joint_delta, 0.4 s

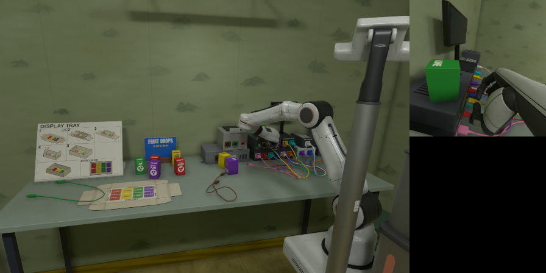R joints -17 30 81 -84 91 112, 754 -10 920, 43 -23 -88, -12 -97 19, 0, tips 26 51 154, 30 78 157, 9 64 89, -14 62 79, -32 59 72. Torso joints 344. Base. Camera -563 670 1391, 94 -21 -27, -21 -98 1

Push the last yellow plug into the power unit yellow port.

R502511483499501494500t501511495i499488493m500500500r500500500l501500499 B500500500
